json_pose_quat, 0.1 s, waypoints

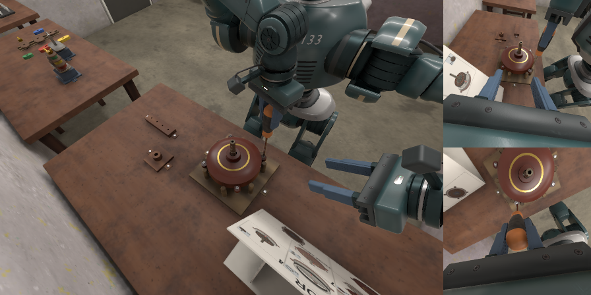R 291 70 249, -1 1 -100, -28 -96 0, 29. L 369 235 272, -1 -84 -54, -100 6 -7, 54. Base. Camera 604 220 623, -39 -41 -82, -64 77 -8
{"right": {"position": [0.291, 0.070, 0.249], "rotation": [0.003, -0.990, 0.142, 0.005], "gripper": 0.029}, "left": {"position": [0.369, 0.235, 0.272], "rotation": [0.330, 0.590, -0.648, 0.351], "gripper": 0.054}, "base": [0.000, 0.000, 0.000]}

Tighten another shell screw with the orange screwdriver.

{"right": {"position": [0.291, 0.070, 0.250], "rotation": [-0.002, -0.974, -0.226, 0.004], "gripper": 0.000}, "left": {"rotation": [0.332, 0.589, -0.647, 0.352]}}
